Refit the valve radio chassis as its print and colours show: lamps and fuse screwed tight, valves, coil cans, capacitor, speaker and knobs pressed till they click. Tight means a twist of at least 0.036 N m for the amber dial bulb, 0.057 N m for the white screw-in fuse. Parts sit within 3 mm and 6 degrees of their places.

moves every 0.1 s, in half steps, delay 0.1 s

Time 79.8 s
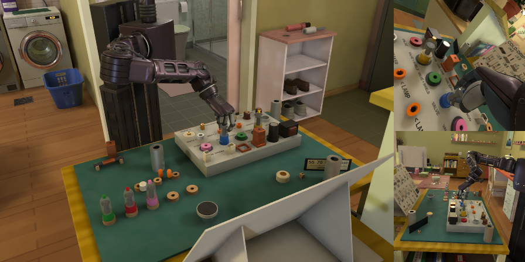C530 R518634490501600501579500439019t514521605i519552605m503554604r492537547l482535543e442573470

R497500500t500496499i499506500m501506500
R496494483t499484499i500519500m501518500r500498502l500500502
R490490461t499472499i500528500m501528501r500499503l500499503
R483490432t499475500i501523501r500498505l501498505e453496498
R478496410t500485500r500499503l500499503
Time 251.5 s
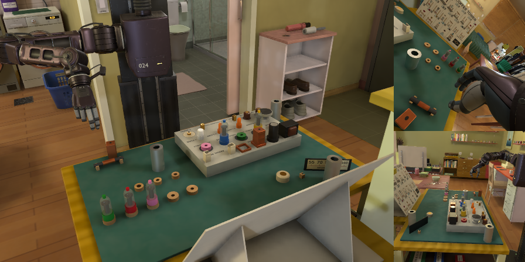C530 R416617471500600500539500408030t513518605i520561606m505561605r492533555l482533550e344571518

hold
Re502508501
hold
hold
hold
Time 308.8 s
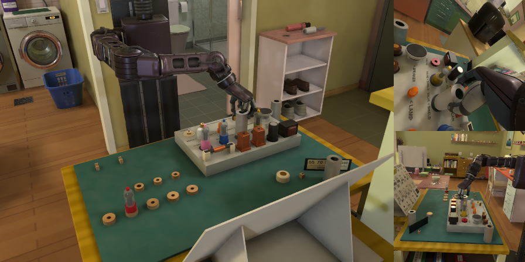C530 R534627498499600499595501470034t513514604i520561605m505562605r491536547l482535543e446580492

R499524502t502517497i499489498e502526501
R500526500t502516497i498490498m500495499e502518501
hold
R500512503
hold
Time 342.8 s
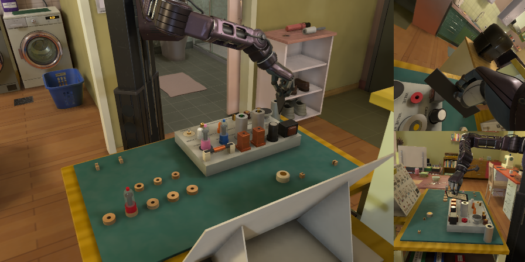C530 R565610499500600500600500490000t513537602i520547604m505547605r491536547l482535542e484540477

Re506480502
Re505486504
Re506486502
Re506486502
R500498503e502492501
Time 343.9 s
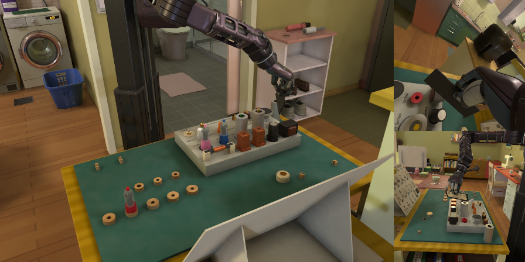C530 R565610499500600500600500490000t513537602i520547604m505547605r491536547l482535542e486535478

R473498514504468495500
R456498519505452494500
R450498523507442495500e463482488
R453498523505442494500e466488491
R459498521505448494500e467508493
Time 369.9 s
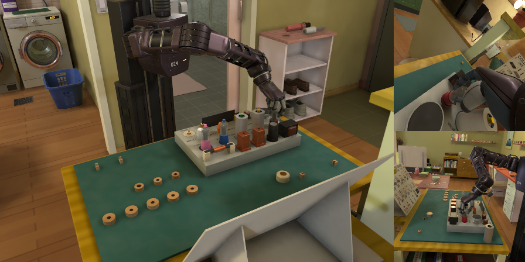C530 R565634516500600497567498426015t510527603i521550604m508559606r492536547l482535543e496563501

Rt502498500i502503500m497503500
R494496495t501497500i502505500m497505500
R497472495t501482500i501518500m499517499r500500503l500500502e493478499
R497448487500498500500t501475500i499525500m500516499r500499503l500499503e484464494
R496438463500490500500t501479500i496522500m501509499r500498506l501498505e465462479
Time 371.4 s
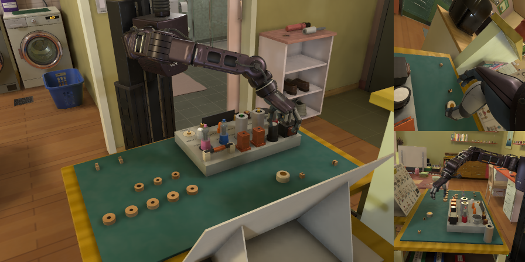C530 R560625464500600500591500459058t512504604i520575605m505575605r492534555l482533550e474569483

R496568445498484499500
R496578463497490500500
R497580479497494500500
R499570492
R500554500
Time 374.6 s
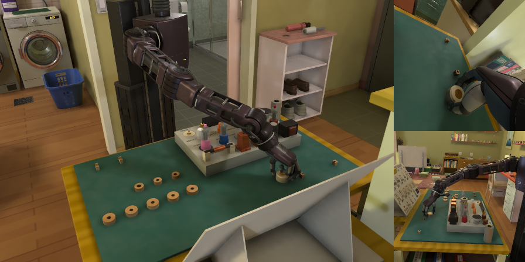C530 R560656452500600500595500469035t513515605i520562605m505562605r492534556l482533550e482593489

R499494502t504539485i498480494m500482493r500500497
R500470503t503533487i498483495m500484494l501500498e498478490
R500444503t502528491i498483496m500484495r500500498l501500498e486458486
R499420502t501522494i498487497m500488497r500500498e484446482
R496410505t501513497i498491498m500492498r500500498l500500498e482444480
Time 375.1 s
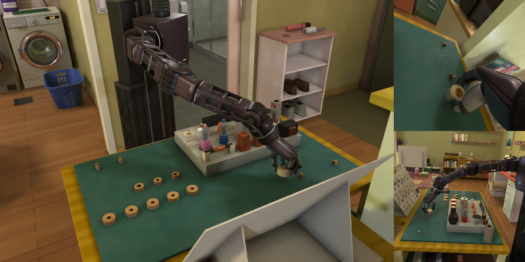C530 R560647452500600500595500469030t513518604i521561605m505561605r492534552l483533547e480586486

R490404510500498500500t500508499i499494499m500495499r500500498l500500498e471438479
R480406518500494500500t500505499i499495499m500496499r500500498e464438478
R466412529500490500500t500505499i499496499m500497499r500500498l500500498
R451422540500486500500t501505500i499497500r499501499l500501499
R435442550500482500500t501507499
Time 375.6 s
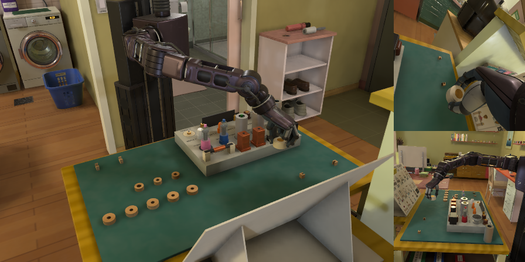C530 R554624457500600499597499475033t513515604i520561605m505561605r492534549l482533545e467570481

R422458560502478501500t501511498i499495499m500495499
R413478568502476501500t501515497i499492498m500494498r500501499l500501499e403480483
R410490571502476501500t501513498i499493499m500494499e404488488
R410498571502474501500t501512498i499493499r500501498e407498494
R409500573502474501500l500500499e406508498
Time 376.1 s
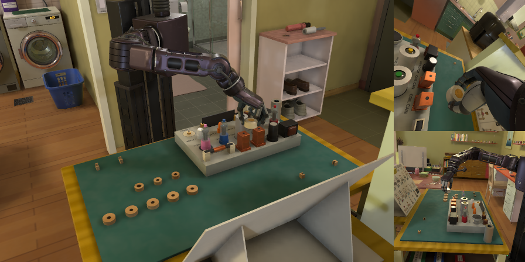C530 R532618473500600499600499495032t513516604i520561606m505561605r492535548l482535544e443565477

R408500575502474501500t500510498r500501499e409510503
R406500573502474501500t500508499i499495499m500496499e410510509
R408500572502474501500t500507499
R410502571502474501500t500506499i499496499m500497499r500500501
R410504571500474500500l501500501
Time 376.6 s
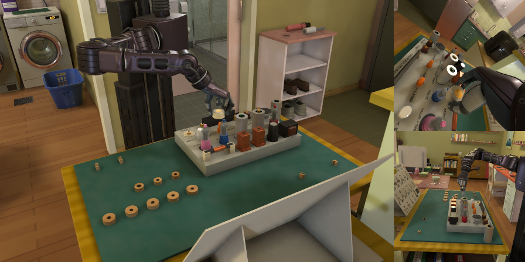C530 R508618491501600500599500517032t513516605i520561605m505561605r492536547l482535543e420569479

R413510568500474500500
R421526562502476501500t500509498m500496499
R432546555502480501500t500512498i500494499m500495499
R450564542500486503500t500513498r500500499l500500499
R467574527500490503500t500512498
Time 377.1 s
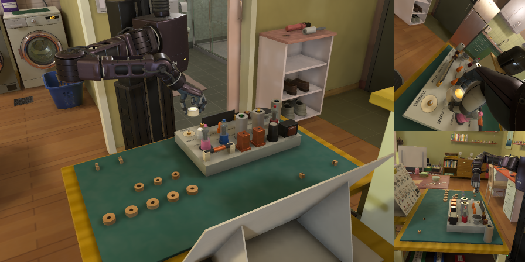C530 R489627505501600499594499535032t513516604i520561605m505561605r492536548l482535544e403576485

R485568516502494501500t500509498i499495499
R494556508
R500532503m500495498
Rt500507500i499496500m500497499
R502500501t500509499i499496499m500496498
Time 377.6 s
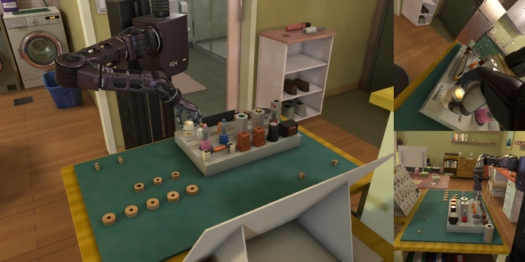C530 R487639507500600500593500537032t513516604i520561605m505561605r492536548l482535543e403579485

Rt501510499i499495499
Rm500496499
Rt501509498
Ri500496499
R503500500
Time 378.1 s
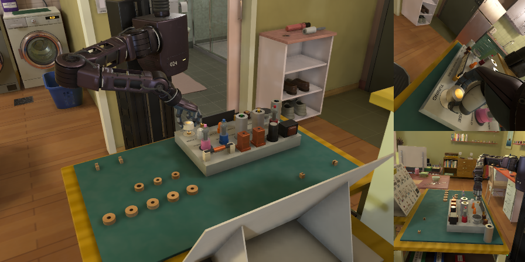C530 R487639507500600500593500537032t513516604i520561605m505561605r492536548l482535543e403579485

Rt500509499
Rt500510498i499494499m500495498
Rt500511498m500494498
hold
R502504501502500501500
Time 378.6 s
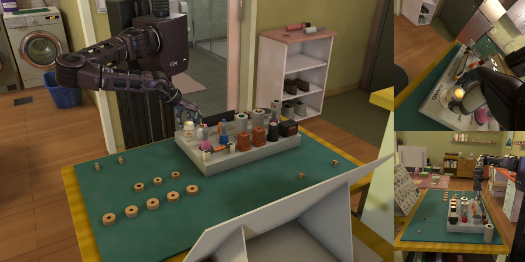C530 R487639507500600500593500537032t513516604i520561605m505561605r492536548l482535543e403579485

R500510503506500502500
R500514503507500501500
R500510503
R502508501
R502510501
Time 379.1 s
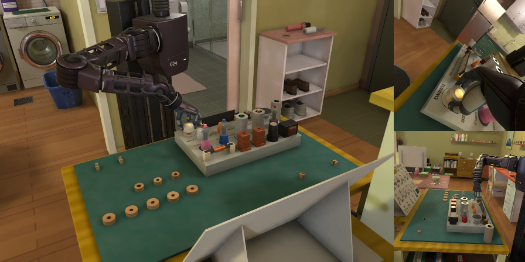C530 R487641507500600504593499537031t513516604i520561605m505561605r492536548l482535543e404579485

R502510501
hold
hold
hold
R500502503t500505500i499497500m500497500
R500504503t501500500i500500501m500499500
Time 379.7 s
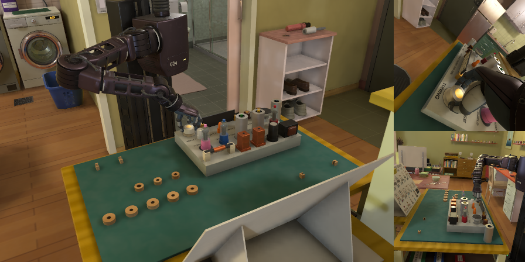C530 R487643507500600504593499537032t513516604i520561605m505561605r492536548l482535543e404579485

R502504501t500498500i500502500m500502500
R502500501t500496500i500504500m500504500
R502490501497500500500m500504500
R499478502494500501500i500504500m500504500
R499472502494500501500r500499504l500499503
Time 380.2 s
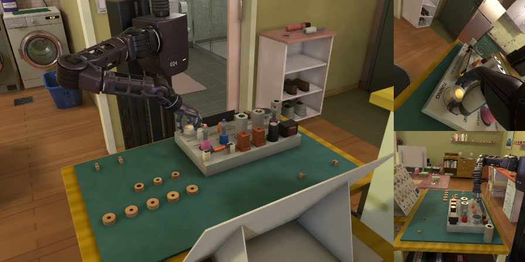C530 R487642507500600502593499537040t513512604i520565606m505565605r492536548l482535543e404579485

R499476502496500499500r500499503
R502486501l501498503
Rr500498503l500499503
Rr500498503l500499503
Rm501500500l500500503
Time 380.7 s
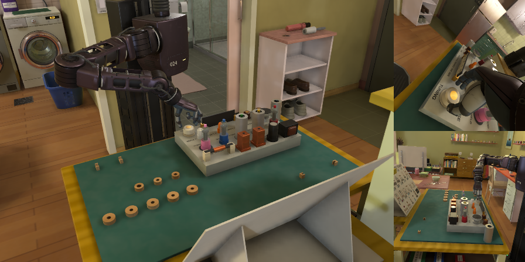C530 R487638507500600500593500537042t513511604i520567606m505567605r492534552l482533547e403579486

Rt499506500i500494500m501494500r500501503
Rt499512500i500488500m500488500
Rt500512500i500488500m500488500l500500501
R500502503t500504499i499497499m500498499
Rt502519494i498490497m500491497r500500499l500500499
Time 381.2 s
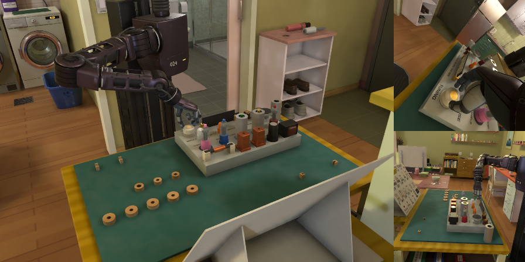C530 R487638507500600500593500537021t513522605i520556606m505556605r492534555l482533550e403579486

R502502501t500503499i499496499m500498499r499500500l501500500
Rt502518494i499488497m499489497r500500498l501500499
Rt503525487i498485494m499486494r500500497l501500498
R500502503t500500501i500501501m500500501r500500501l500500501
R500512503t499487506i502508503m501507504
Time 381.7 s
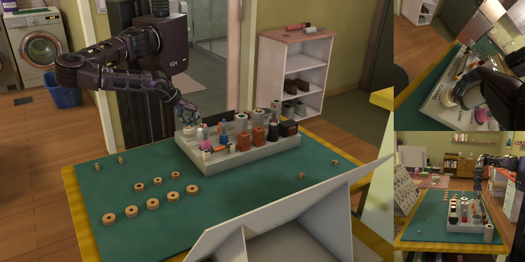C530 R487639507500600500593500537000t514541598i518546603m504544601r492534553l483533548e403579486

R500520503t499484506i502507502r500500502l500500502
R502524501t499490503
R500532500t499490502i501507502m500505502
R498532499t499489503i501508503m500506503
Rt499488503m500507503
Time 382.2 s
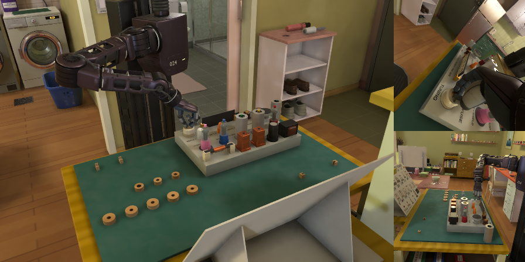C530 R487640508502600499593499537004t513532602i519548603m505549603r492534555l482533550e403579485

Rt499487504i502510503m501508503
Rt499485504i502511503m501509503
R500528497t499478503i502519503m501516503
R500516497t500461501i503534501m500531502
R500496497t500448497i503544498m500541499
R503474500t501450494i502546494m500536497
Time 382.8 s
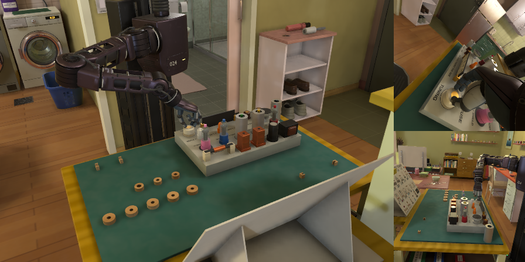C530 R487640507500600500593500537056t513507605i521576606m505576606r492534555l482533550e403579485

R513448506t500482496i499509498m500507498
R541444526t500508501i498491502m500492501
R574456540t499517504i498486503m500488502e589462461
R597478549i499492501e620458454
R607492552e637464462
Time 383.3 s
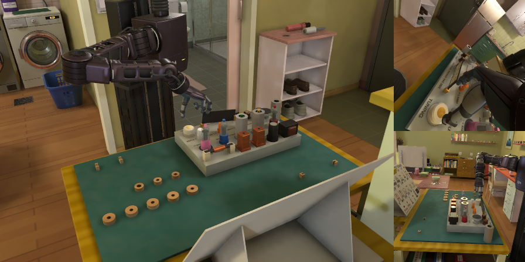C530 R499629513500600500593500537067t513497604i519575605m505580605r492534555l482533550e418573479

R608500555t500503501i501503500e641478476
R605500555i500503500e643484490
R602500555
R602500555i500501500
R605500555
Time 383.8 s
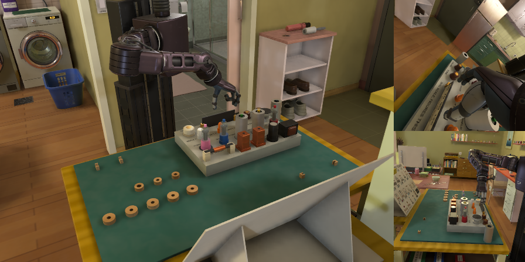C530 R526629527500600500593500537066t513500605i520578605m505579605r492534555l482533550e454569477

R603500554
R603498554e609496540
R603498554
R603500554
R602500552
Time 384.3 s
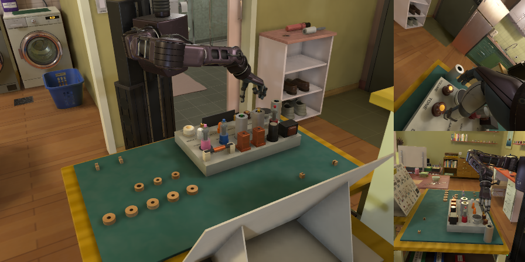C530 R553629541499600500593501537066t513500605i520578605m505579605r492534555l482533550e483569488

R602500552
R596504550
R572518538
R541528523e532516534
R516524508e516510515
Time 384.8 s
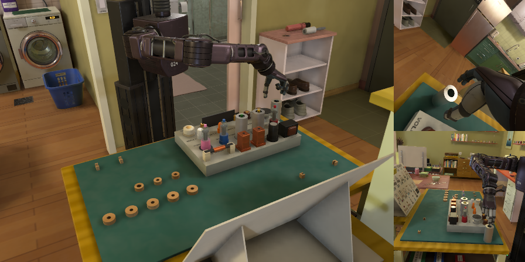C530 R573633551499600500593500537066t513500605i520578605m505579605r492534555l482533550e499573502

hold
hold
hold
hold
hold
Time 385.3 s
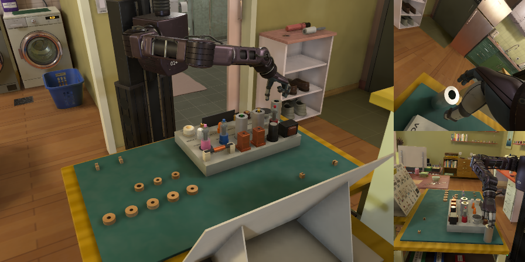C530 R573634551500600500593500537066t513500605i520578605m505579605r492534555l482533550e500574503

hold
R497498503
hold
hold
R499500502
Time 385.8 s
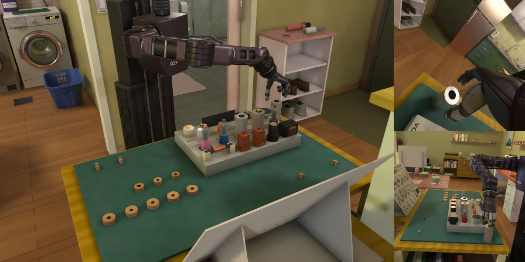C530 R573633551500600500593500537066t513500605i520578605m505579605r492534555l482533550e500574503

hold
R500508503t500505500i500495500m500495500
R505522504
R506534505i500495500m500495500
R505536504i500499500m500499500
R502526504t500511500i500494500m500494500r500500499l500500499
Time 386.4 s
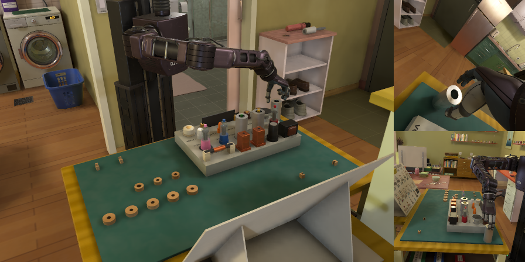C530 R574639551500600500593500537056t513504605i520573605m505574605r492534555l482533550e501578504

Rt500503500i500498500m500497500r499500500l500500499
R499502502t500512500i500493500m500493500r500500499
Rt500497500i500502500m500501500r500500501l500500501
Ri500502500l500500501
Rt500503500i500495500m500495500
